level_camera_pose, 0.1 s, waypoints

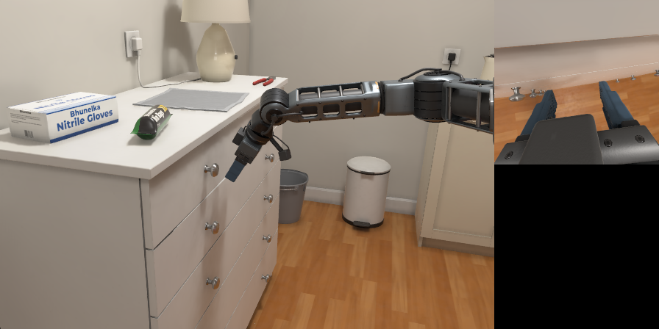R -23 412 1116, -42 83 36, 29 -26 92, 66. Camera 1227, 1 34 94, 100 -2 0
R494603529458583536529474592066

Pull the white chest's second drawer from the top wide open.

R498606525458583536529474592066
